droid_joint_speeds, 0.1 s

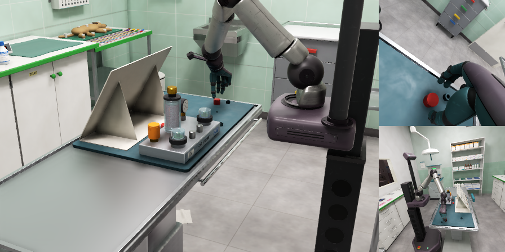R joints -12 45 -47 108 -9 25 81, 443 -284 62, 0 0 -100, -8 -100 0, 54, tips 15 12 125, 24 81 126, 6 81 126, -10 40 66, -21 39 59. Torso joints 741. Base. Camera -77 1448 635, 32 -87 -37, -94 -35 0

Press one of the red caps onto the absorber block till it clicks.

[0.03, 0.13, 0.05, 0.00, 0.05, -0.11, 0.04, 0.59, 0.000, 0.000, 0.000, 0.000, 0.000, 0.000, 0.000, 0.000, 0.000, 0.000, 0.000, 0.000, 0.000, 0.000, 0.000, 0.000, 0.000, 0.000, 0.00]
